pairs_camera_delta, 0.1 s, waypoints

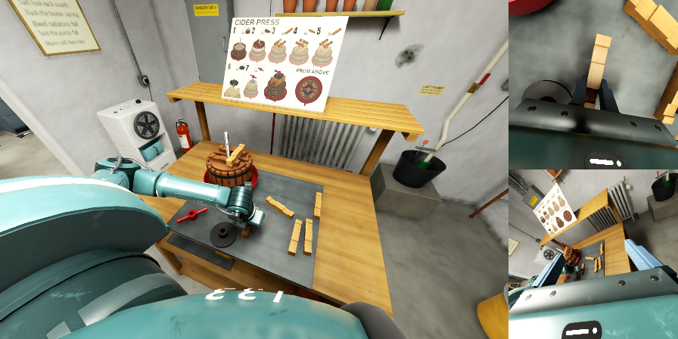R 365 89 -13, 4 -36 93, 90 41 12, 110. L -17 195 613, 10 55 83, 94 23 -26, 22. Base. Head 32 40. Camera 583, 0 -76 -65

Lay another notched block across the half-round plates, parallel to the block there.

L: position x=-5 y=-21 z=-17 rotation rx=+0.5 ry=+0.4 rz=-0.4 grip=-22 | base forward=+0 left=+0 turn_left=+0.0
